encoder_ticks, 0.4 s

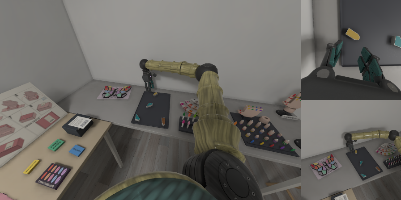R joints 106 60 68 80 -83 -97 -7, 767 -569 869, -21 -10 -97, -43 90 0, 56. Torso joints 528. Base. Head -39 39. Camera 118 -55 1388, 61 -49 -62, -62 -78 0
3255,2735,2822,2960,1107,946,1963,56,528,0,0,2048,1610,2487

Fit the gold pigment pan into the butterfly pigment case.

3269,2785,2801,2996,1128,906,2089,56,529,0,0,2048,1611,2487
